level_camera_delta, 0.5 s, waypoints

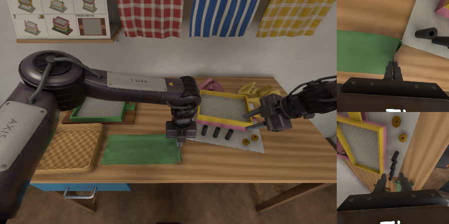R 295 427 345, -42 85 31, 0 34 -94, 36. L 45 543 326, 0 100 0, 100 0 1, 2. Base. Head 0 47. Camera 596, 0 73 68, 100 0 0

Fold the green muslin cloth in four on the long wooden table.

R500500500500500500500 L467467499500500500498 B500500500
